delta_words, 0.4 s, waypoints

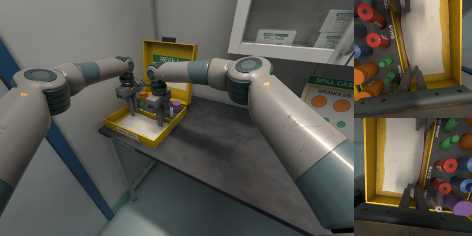R -78 447 566, 0 100 0, 49 0 87, 14. L -238 447 657, 0 100 0, -49 0 -87, 14. Base. Head -2 36. Camera 478, 0 59 81, 100 0 0

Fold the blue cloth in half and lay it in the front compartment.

R right 2 up 3 away 3 L right 1 up 3 away 3 tipaway 0 B500500500
